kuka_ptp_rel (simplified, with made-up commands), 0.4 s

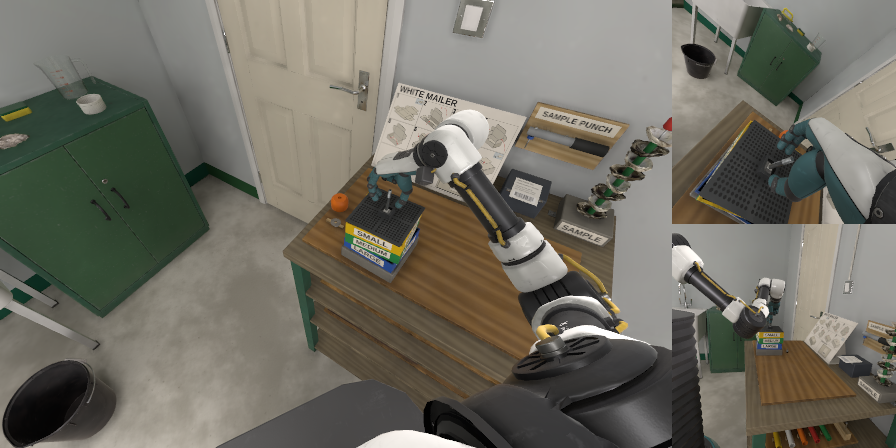R joints 16 46 113 62 -84 -12, 469 -347 210, 1 -1 -100, 84 55 0, 40, tips 15 19 124, 24 74 125, 6 74 125, -10 40 66, -22 39 59. Torso joints 445. Base. Head -24 49. Camera 63 -37 694, 60 -26 -76, -41 -91 0

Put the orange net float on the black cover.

PTP_REL {A1 4.98, A2 2.34, A3 1.39, A4 3.50, A5 -4.24, A6 3.19}
GRIP(39.7)
